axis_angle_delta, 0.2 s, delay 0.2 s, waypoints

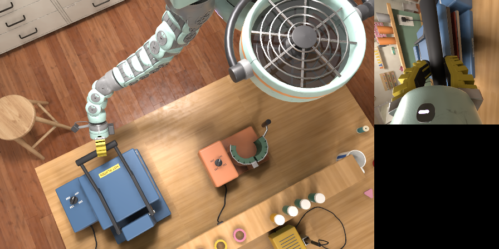R 699 149 210, 37 73 -57, 2 -62 -78, 26. Camera 464 416 1337, -10 -18 -98, -89 45 0

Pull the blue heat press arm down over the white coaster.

position: -0.1 -0.4 -2.4; rotation: -0.92 -0.18 -0.33 1.1; gripper: 0.0
